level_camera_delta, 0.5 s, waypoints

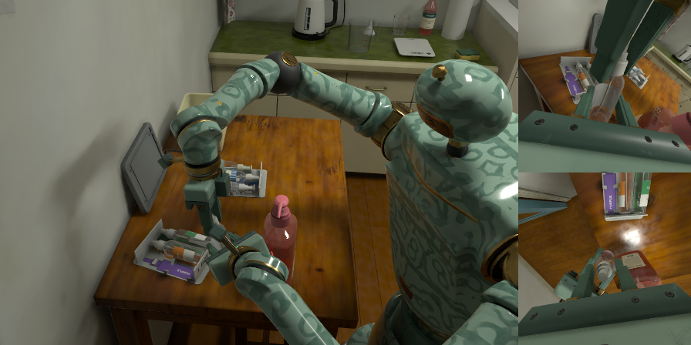R -85 643 677, 10 99 -9, 21 6 97, 38. L -70 700 675, -40 43 81, 82 -21 52, 36. Base. Camera 1618, 1 60 80, 100 -1 0

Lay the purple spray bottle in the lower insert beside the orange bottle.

R500501500454405553500 L500500500500499500496 B500500500
